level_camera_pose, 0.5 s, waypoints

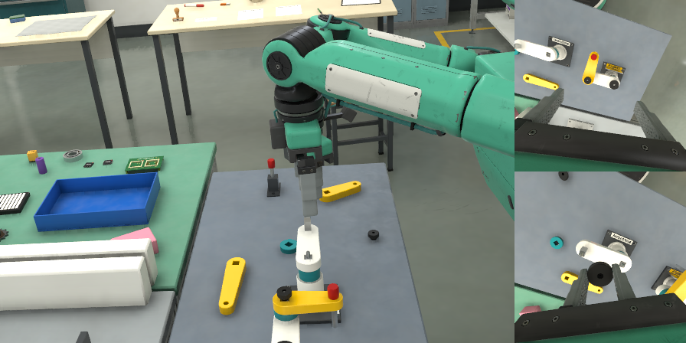R 43 644 1114, 1 100 0, 48 -1 -88, 36. L 25 488 850, 0 100 0, 5 0 -100, 110. Base. Camera 888, -5 47 88, 100 10 0
R511661529501600500548499412036 L506622462500600500505500400110 B500500500

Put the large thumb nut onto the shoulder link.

R507668512500600500574500433027
